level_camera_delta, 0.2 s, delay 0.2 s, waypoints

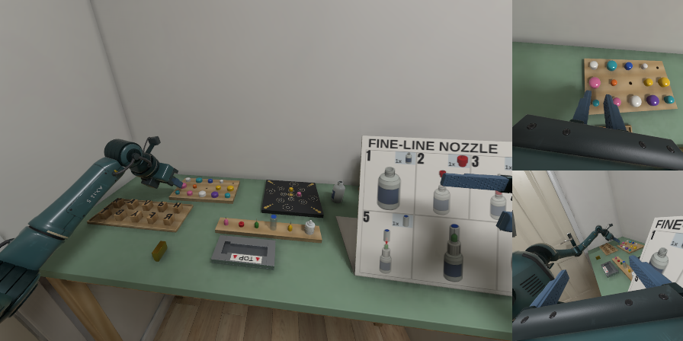R 296 151 214, -95 7 31, 32 12 94, 110. L -273 338 560, 21 77 60, 94 0 -34, 24. Base. Camera 1213, 0 46 89, 100 0 0

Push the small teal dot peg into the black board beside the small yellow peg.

L500509499500501500500 B500500500
